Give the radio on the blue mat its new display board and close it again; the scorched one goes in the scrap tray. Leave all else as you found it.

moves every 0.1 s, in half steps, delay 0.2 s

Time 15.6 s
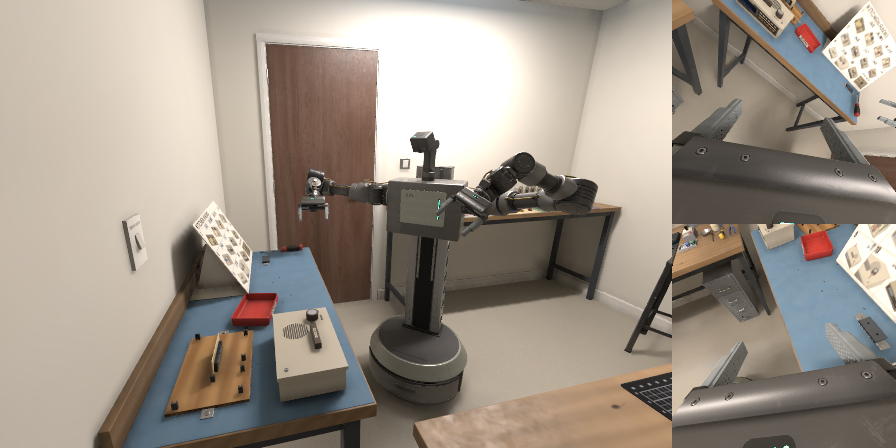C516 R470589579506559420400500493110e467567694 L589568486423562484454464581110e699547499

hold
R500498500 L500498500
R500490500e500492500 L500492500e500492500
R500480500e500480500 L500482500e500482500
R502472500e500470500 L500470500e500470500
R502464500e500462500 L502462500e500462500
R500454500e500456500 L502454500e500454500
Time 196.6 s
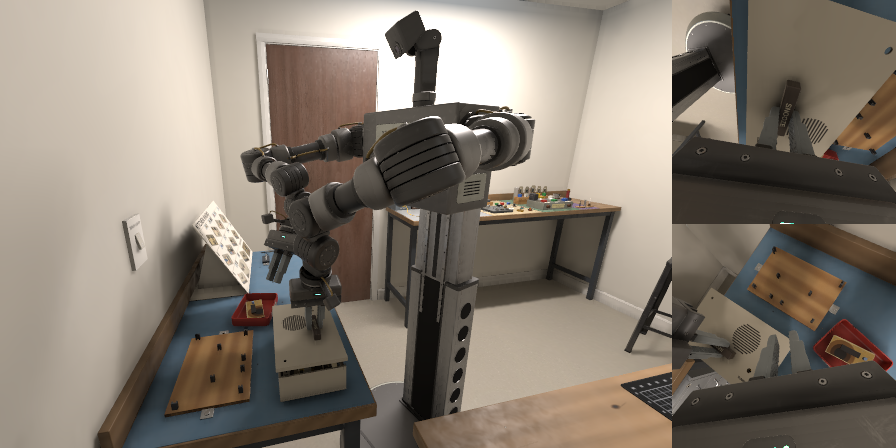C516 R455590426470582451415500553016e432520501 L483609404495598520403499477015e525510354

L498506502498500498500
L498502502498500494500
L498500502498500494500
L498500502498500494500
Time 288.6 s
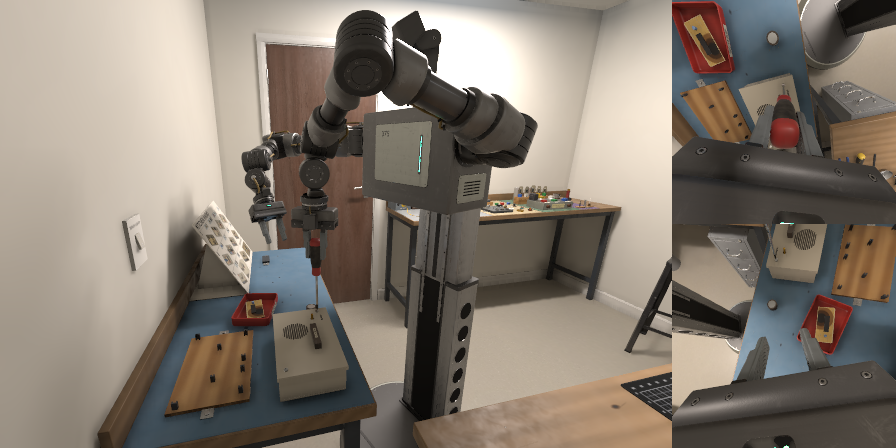C516 R448580479534582455420500440044e433506569 L484575430501600499600499498029e508469387

L500500502500370500500e499520486
L500500500500370500500
L502500500498368500500
L500500500500366500500
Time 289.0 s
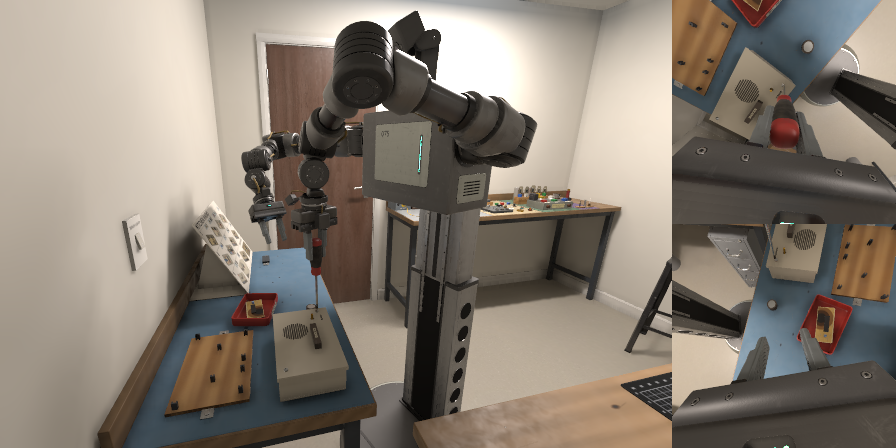C516 R448580479534582455420500440044e433506569 L483575431501600500572499569029e508472385

L500500500500368500500e498522490
L498500500500370500500
L500500500500370500500
L500498500500368500500
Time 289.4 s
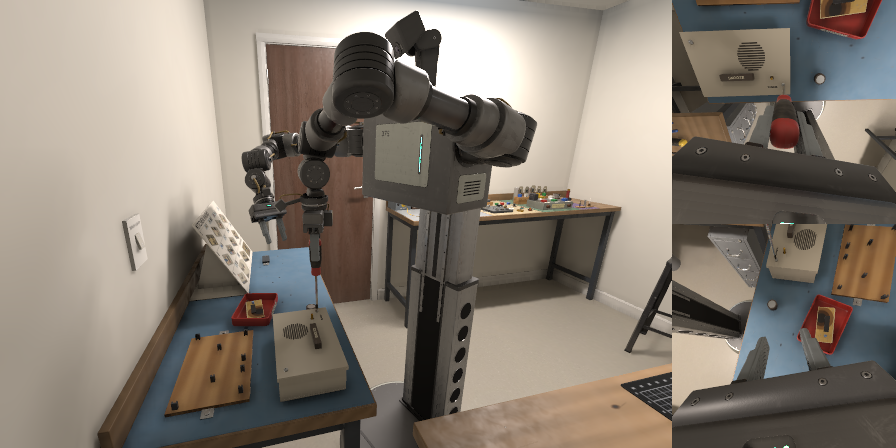C516 R448580479534582455420500440044e433506569 L483575430501600501491499600029e508477382

L500498500500366500500e500518490
L500500500500368500500e498508502
L500500500500370500500e500492504
L500500500500368498500
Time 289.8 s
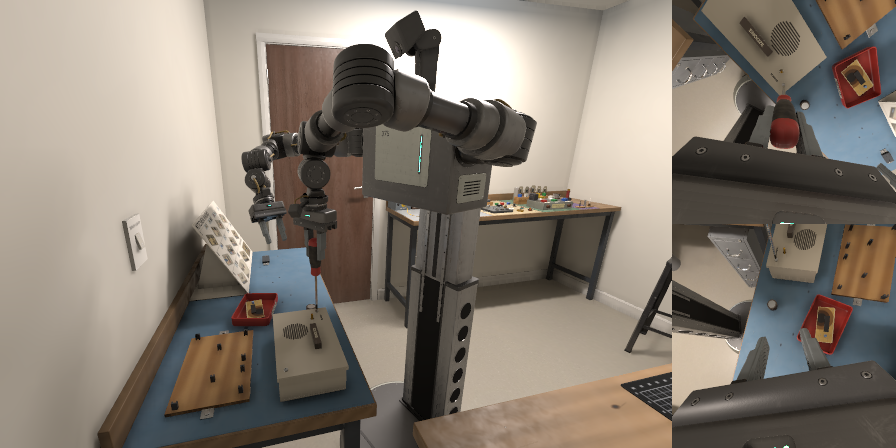C516 R448580479534582455420500440044e433506569 L483575430500600501411499546029e508482380

L500498498500368498500e500504500
L500500498500366500500e500494504
L502500498500366500500
L502500498500366500500e500506496
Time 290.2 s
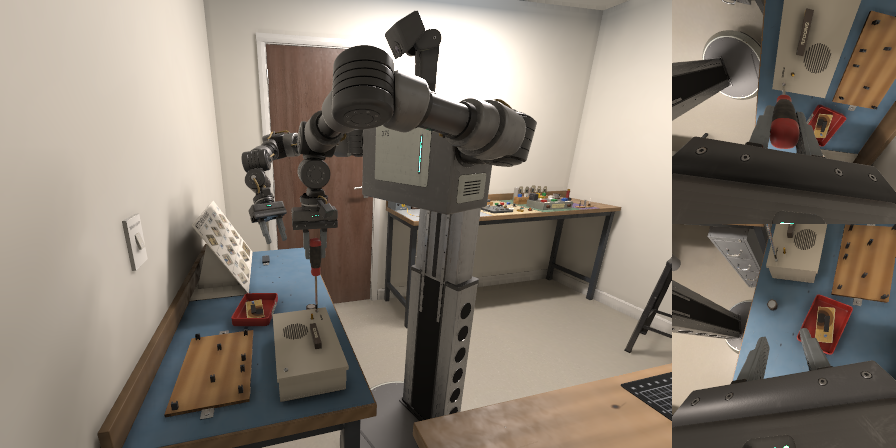C516 R448580479534582455420500440044e433506569 L483575430500600501405500470029e508482380

L502504500500402500500
L500510500500460500500
L500512500500528500500
L500508500500584500500
